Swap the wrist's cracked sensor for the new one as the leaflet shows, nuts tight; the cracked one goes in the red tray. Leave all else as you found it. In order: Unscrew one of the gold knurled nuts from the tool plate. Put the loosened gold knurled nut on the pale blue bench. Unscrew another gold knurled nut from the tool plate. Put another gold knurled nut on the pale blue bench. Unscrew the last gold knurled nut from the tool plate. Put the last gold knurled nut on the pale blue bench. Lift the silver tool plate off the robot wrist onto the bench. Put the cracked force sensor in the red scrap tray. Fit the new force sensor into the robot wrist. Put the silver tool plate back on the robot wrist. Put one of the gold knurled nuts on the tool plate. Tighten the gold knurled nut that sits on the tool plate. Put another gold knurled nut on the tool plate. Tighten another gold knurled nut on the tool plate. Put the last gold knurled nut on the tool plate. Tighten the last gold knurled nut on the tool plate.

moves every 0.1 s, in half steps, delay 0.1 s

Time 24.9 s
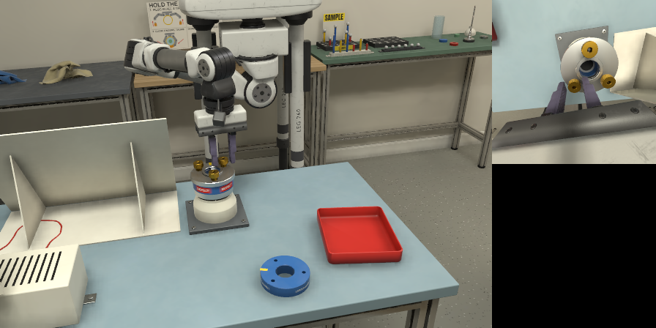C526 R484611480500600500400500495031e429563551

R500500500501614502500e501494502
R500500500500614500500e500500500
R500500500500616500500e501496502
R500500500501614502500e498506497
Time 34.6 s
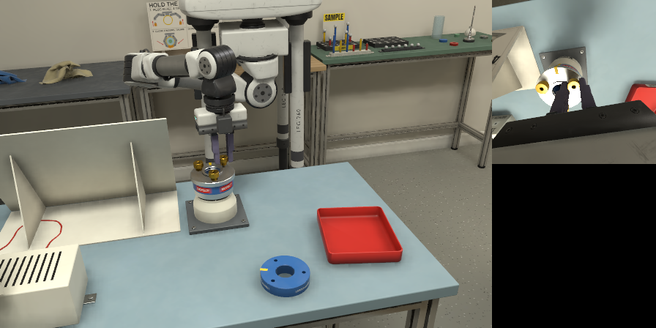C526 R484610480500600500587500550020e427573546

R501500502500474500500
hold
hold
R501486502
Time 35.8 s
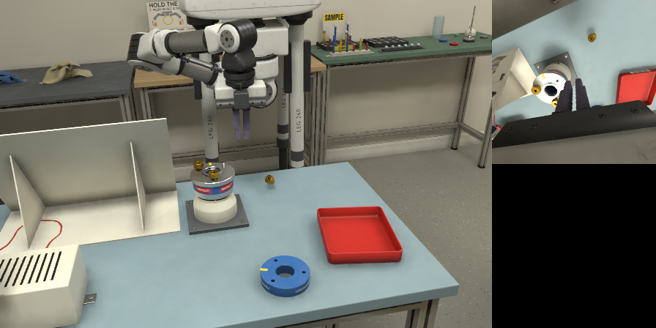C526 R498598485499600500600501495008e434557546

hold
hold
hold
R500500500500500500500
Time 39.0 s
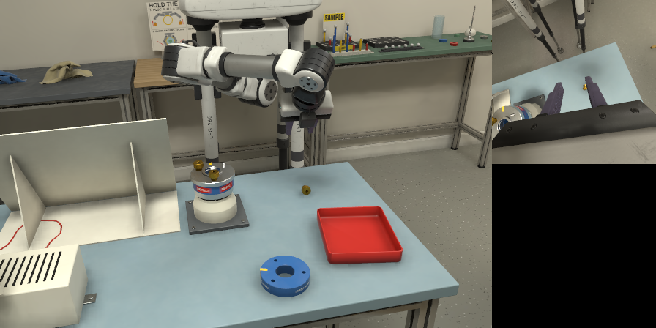C526 R532602493494575566600500509042e464563508

R520602506514486500500e524560460
R508608502507486500500e514562470
R503604501502488499500e511540481
R500588500500492500500e512514490
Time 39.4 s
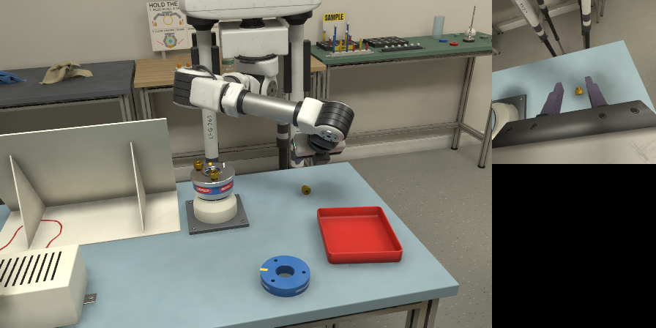C526 R535624494487570570598500519042e468574502

R497566499498494501500e510508493
R497536499497496499500e502510496
R500514500e497506499
R500500500e500498500
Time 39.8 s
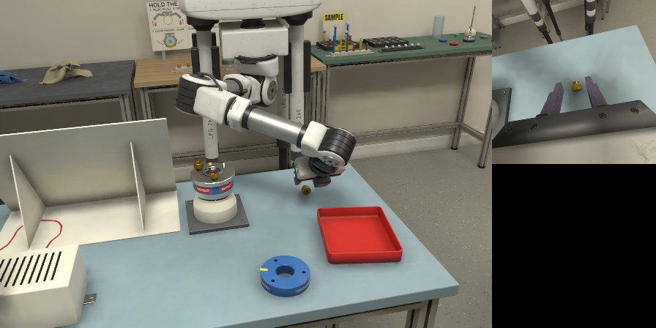C526 R535633494485571569598500522042e469576500

hold
R500502500
R500516500
R501530502
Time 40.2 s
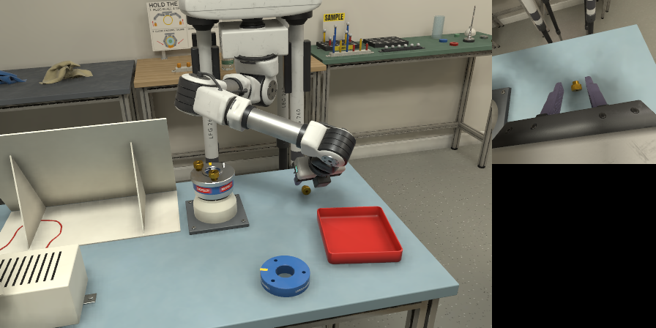C526 R535634494485571569598500522042e469576500

R501536502
R501534502
R501522502
hold
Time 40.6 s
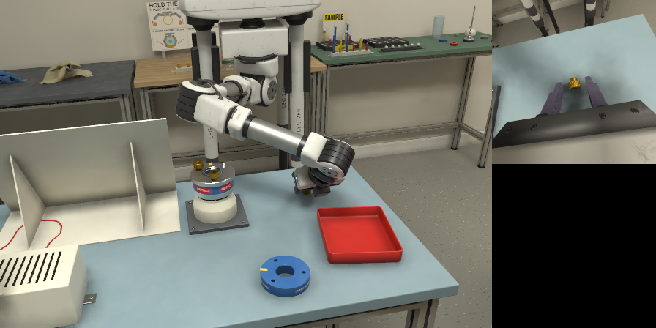C526 R535641494485571569598500522042e469580499

hold
R500500500500500500467
hold
hold
hold
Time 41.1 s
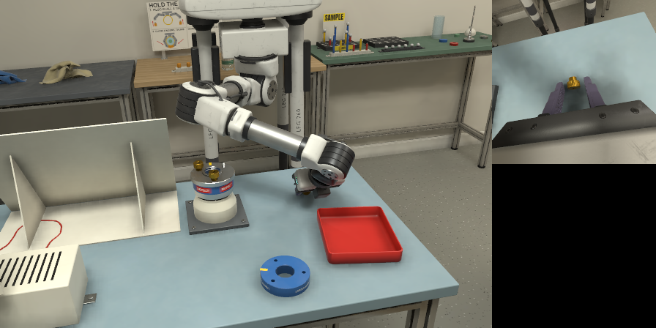C526 R535641494485571569598500522024e469580499

hold
hold
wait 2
R499476498492502498500
R498456497483508496500e481452522
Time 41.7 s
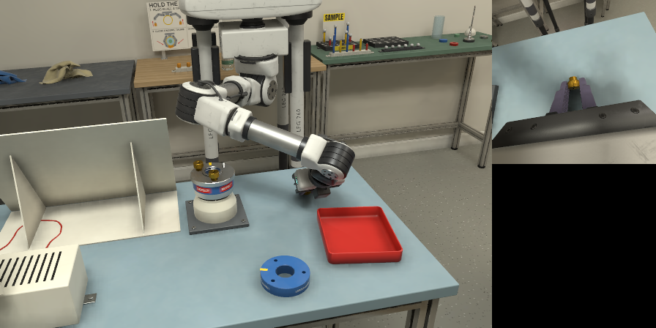C526 R535640494485572568598500521021e469579500

R495462496473522496500e457448537
R493482493467538497500e443452549
R489498490466546498500e435464554
R486502490464548500500e432486553
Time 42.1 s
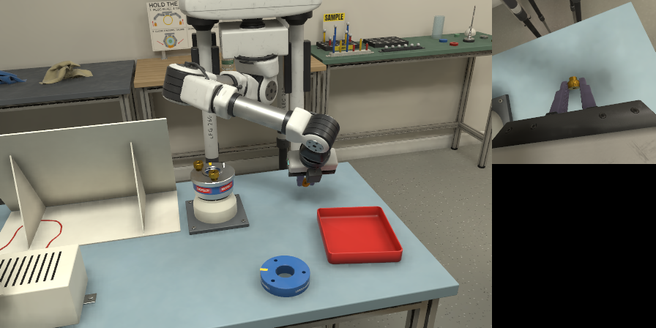C526 R534635493501586552600501498021e458569509

R485504491463550505500e433506551
R483504489462550508500e443502549
R481502489464550511500e456498543
R481500489468550513500e466494536
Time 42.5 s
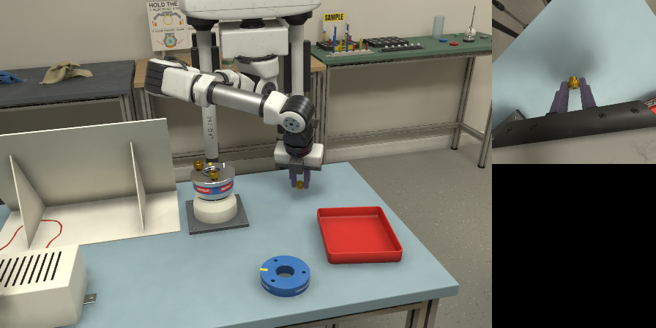C526 R530635491510597524592500462021e446569519

R479502490469550518500e476500525
R476502489470550520500e486502516
R475500490472550523500e496498505
R473498491474550526500e507500493
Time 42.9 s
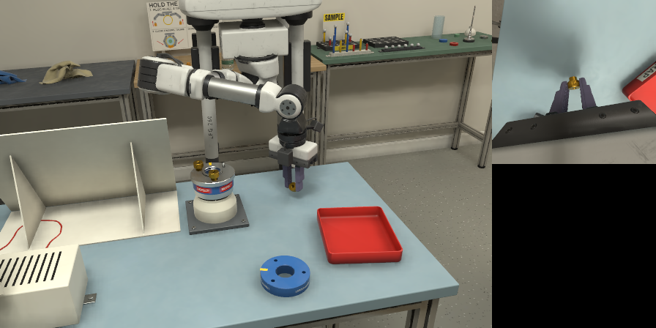C526 R525636489500600501572500431021e443569523

R472498494475550531500e519488485
R471500495477550531500e527494475
R472498497481550534500e538480471
R470496498484550534500
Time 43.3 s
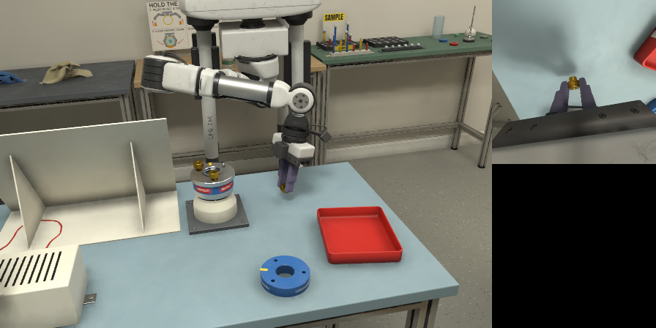C526 R519635488476596489542500409021e448567519

R471494500488550536500
R471494502491550537500
R471494502495550537500
R472494504498550537500
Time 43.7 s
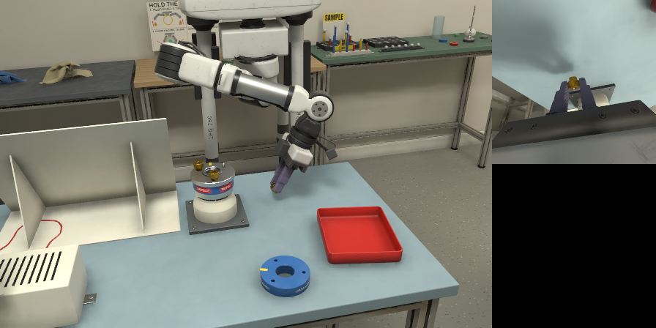C526 R513634488448586497507501400021e460558513

R474494507500550536500
R478498507503544534500
R486516504504530521500
R492534503502514511500e521512481
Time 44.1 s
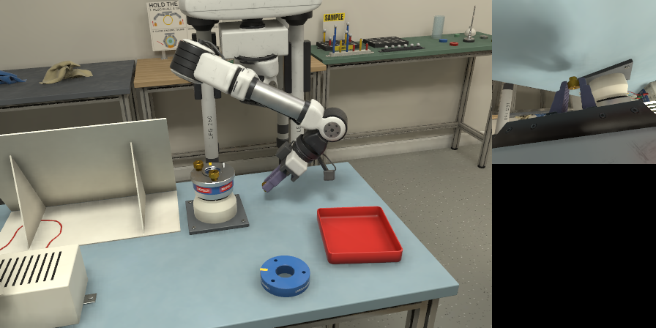C526 R508635489433572517476500403021e470559507

R497534502500504504500e514508489
R500524500e509506492
R502514499
hold
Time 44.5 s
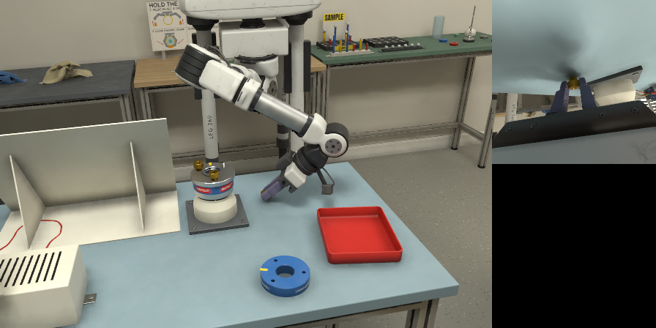C526 R508640489431570519474500404021e472560505

hold
R500502500500500500521
hold
hold
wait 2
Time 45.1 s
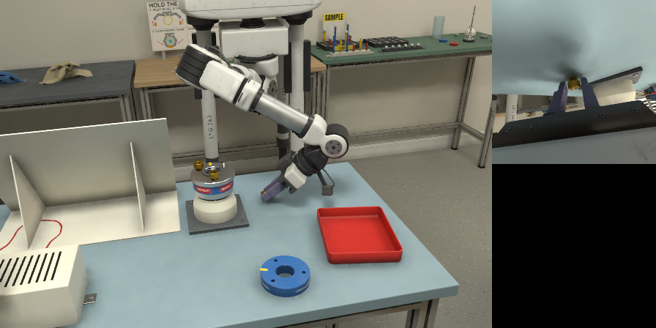C526 R508641489431570519474500404041e472560505

hold
hold
hold
R500484500
R501466502500504500500
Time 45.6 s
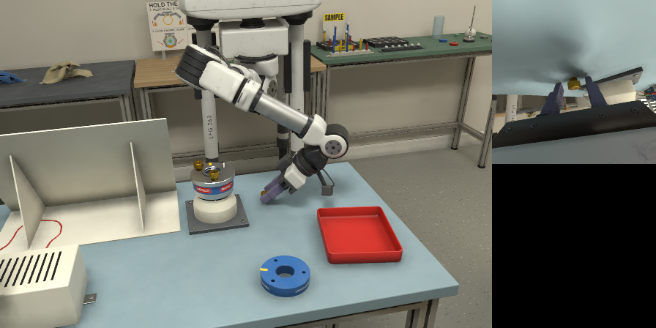C526 R508640489431570519474500404042e472560505

R500450504499522498500
R503440508499546498500
R505420508500568500500
R505406508499586498500
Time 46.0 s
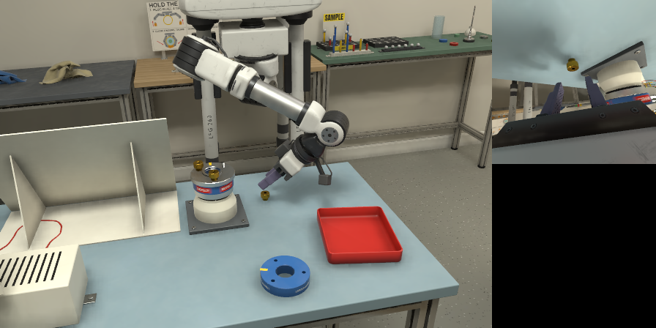C526 R509627491441571538446500416042e470554510

R501402502494596494500e455480541
R493408493487600492500e429504546
R479426478480598491500e413522549
R467446467473592491500e414522555
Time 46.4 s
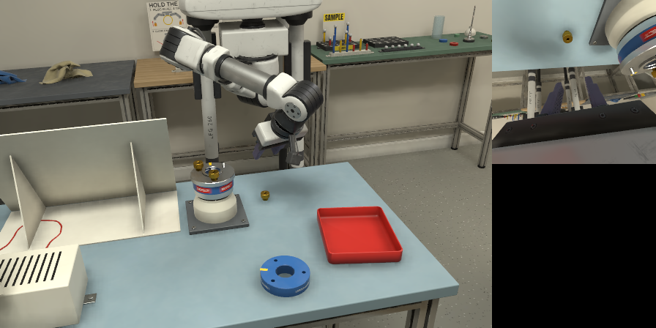C526 R507608489481578559404499471042e457553519

R458470458468576495500e424524556
R455488456466562498500e438520552
R451500453464552504500e452510550
R448504453465548508500e456514545
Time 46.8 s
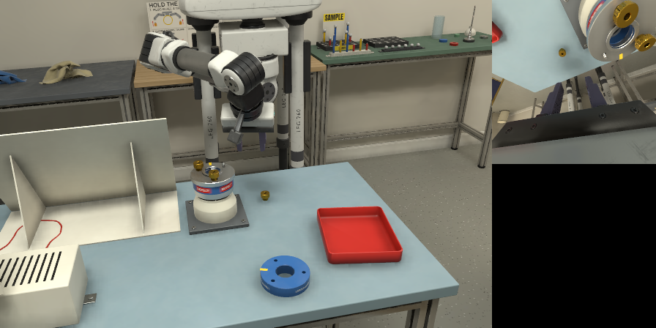C526 R498604480508591540402500519042e443556531

R446504454466546510500e462514541
R446504454465546513500e466518536
R446504454468546516500e475508535
R446504457470544517500e481506526
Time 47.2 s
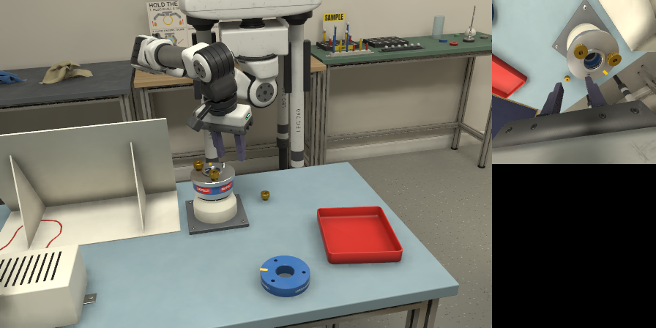C526 R486604470508599514414500551042e437559539

R456510464476534515500e484514515
R468520476483524514500e488516508
R482534488491514508500
R495540496
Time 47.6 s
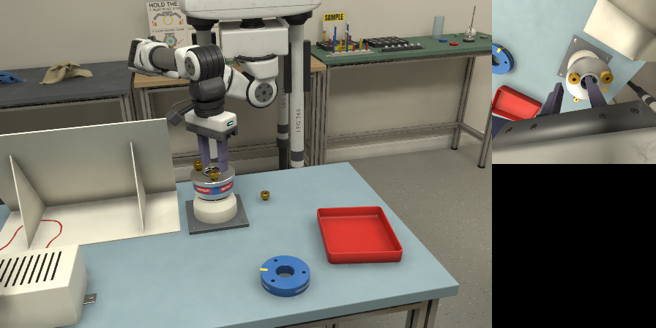C526 R479609465500600500426500568042e434562541

R500528500
R500510500
hold
hold
R500500500500500500467
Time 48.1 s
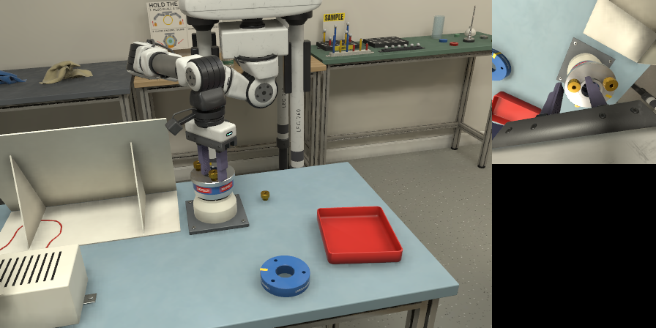C526 R479612465500600500426500567042e433563541

hold
hold
hold
hold
hold
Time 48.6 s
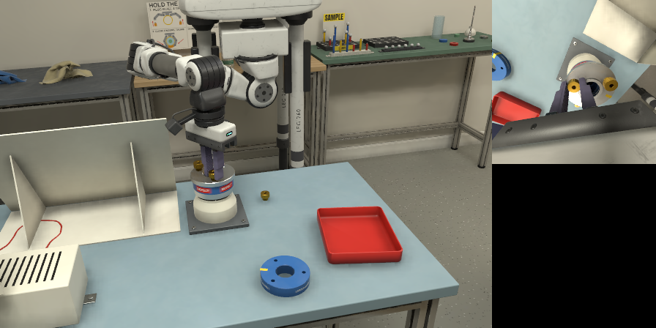C526 R479612465500600500426500567021e433563541

hold
hold
R502500499500456500500
R500500500500414500500
R500500500500394500500
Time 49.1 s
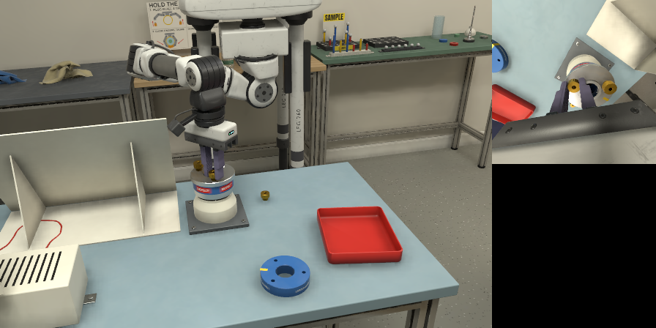C526 R479612465500600500410500543020e432566541

R502500499500392500500
R502500499499392498500
R502500499501394497500
R502500499501394497500e499506498
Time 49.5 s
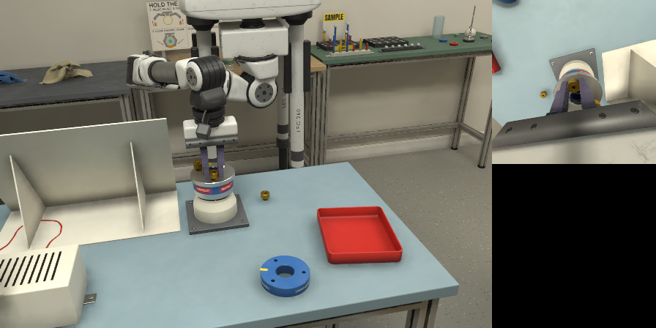C526 R479612465499600500406500466020e431572538

R502500499501392497500
R502500499499392498500e499504498
R502500499501394497500e501494502
R503500501501394497500
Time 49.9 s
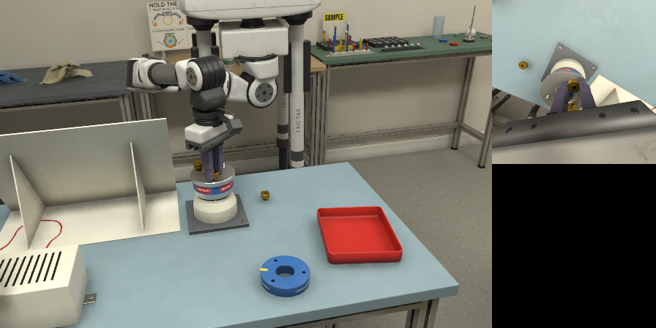C526 R479612465500600500457500410020e431572539

R503500501501394497500e499506498
R503500501502392499500e501492502
R503500501502392499500
R503500501502392499500e499508498
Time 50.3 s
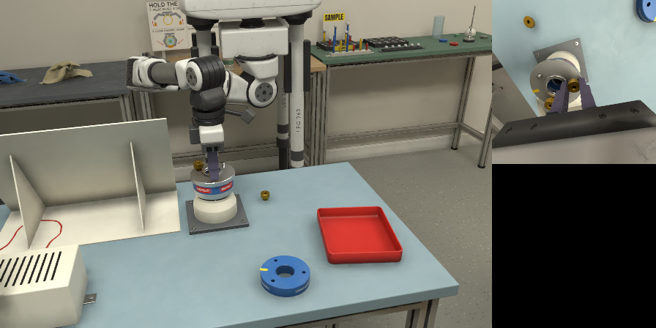C526 R479612465500600500533500405020e431572538

R503500501502394499500e501494502
R503500501502394499500
R503500501502394499500e501494502
R503500501502392499500e503492501
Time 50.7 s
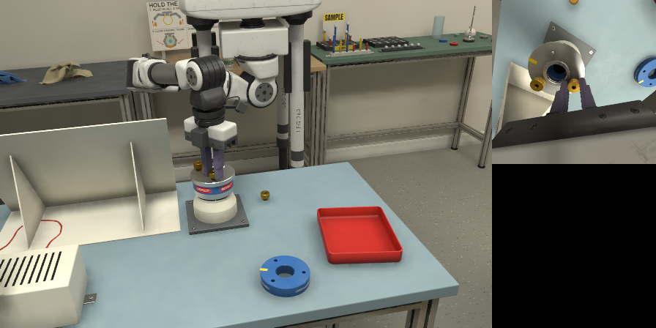C526 R479612465499600500593500464020e431572538

R503500501502392499500
R503500501502392499500
R503500501502400499511
R503500501502438499500
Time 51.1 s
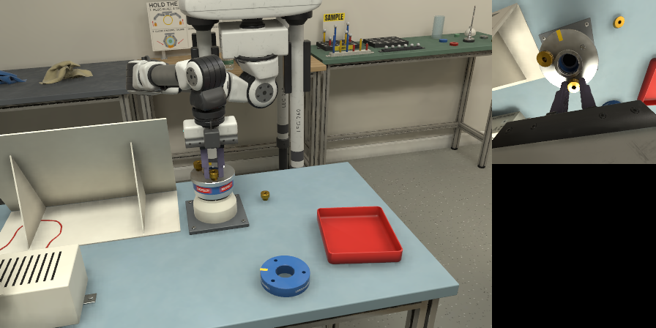C526 R479612465499600500595501530020e431575537

R503500501502486499500
R501500502500542500500
R501500502500588500500e502472511
R501500502500610500500
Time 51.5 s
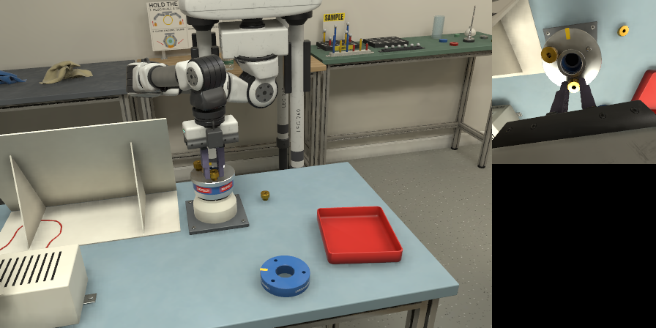C526 R479612465499600500600501509020e431574538

R501500502500616500500
R500500500500616500500
R499500498500614500500
R500500500500614500500
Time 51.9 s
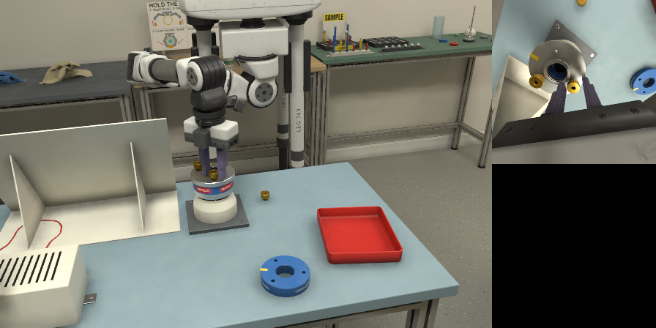C526 R479612465500600500566500425031e432567540

R500500500500614500500
R500500500500614500500e503488505
R500500500500614500500
R500500500500614500500e498504501
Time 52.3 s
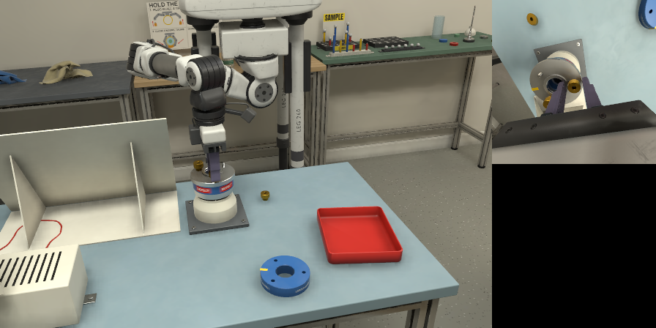C526 R479612465500600500499500400031e433563541

R500498500499614503500e500500500
R500500500500614500500e499502498
R500500500500614500500e500498500
R500502500500616500500e499506498
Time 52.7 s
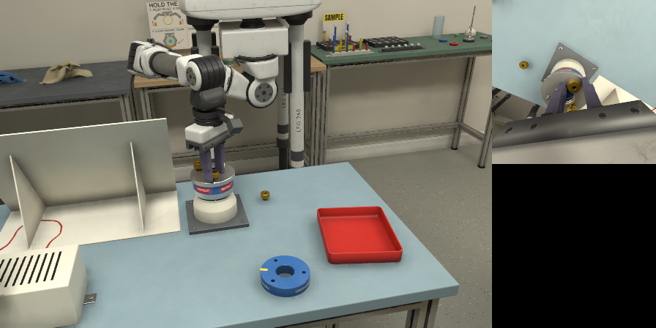C526 R479612465500600500419500441031e433563541

R500500500501616502500e499504498
R500500500501614502500e501496502
R500500500499614503500e500500500
R500500500498614501500
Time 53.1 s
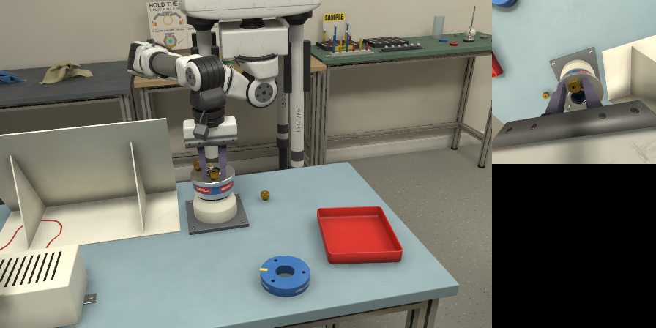C526 R479612465500600500401500511031e433563541

R500500500500606500500e499504498
R500500500500568500500e497514495
R500500500500526500500
R500500500
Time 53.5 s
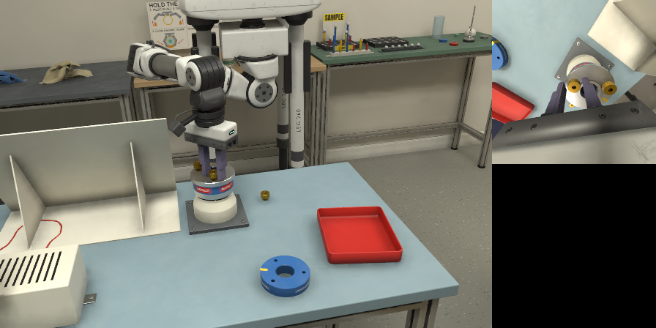C526 R479612465500600500419500558031e433564541

hold
R500500500500500500478
R500500500500498500500
R500500500500490500500
R500500500500454500500
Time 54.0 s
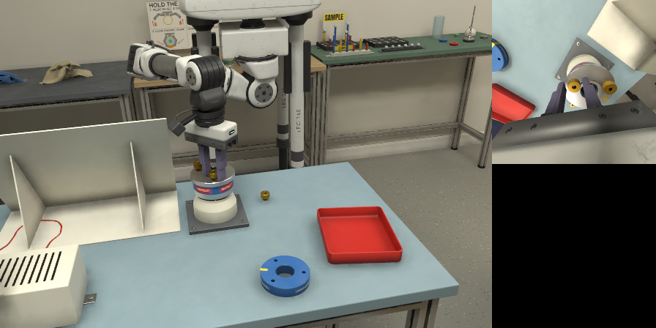C526 R479612465500600500415500553022e433564541

R500500500500412500500
R502500499500390500500
R502500499500386500500
R502500499501386497500
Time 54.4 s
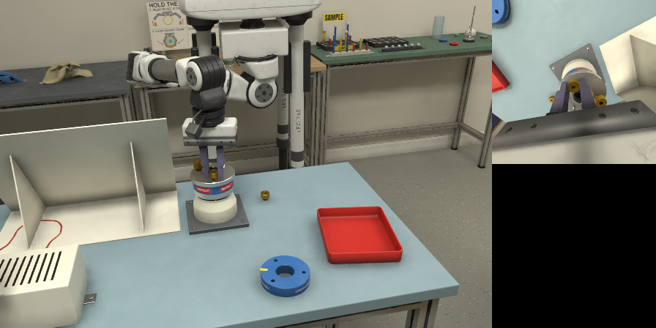C526 R479612465499600500401499488021e432570539

R502500499501386497500e498510497
R502500499501386497500
R502500499501386497500e499504498
R502500499501386497500e501494502
